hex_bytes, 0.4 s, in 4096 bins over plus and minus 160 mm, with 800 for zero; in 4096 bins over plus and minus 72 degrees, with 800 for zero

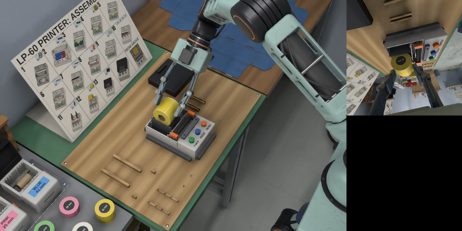R -12 985 799, -43 71 -56, 84 8 -54, 56. Base. Camera 1093, 0 79 61, 100 0 0

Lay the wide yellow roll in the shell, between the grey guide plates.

91081D91A800800800A78800800800
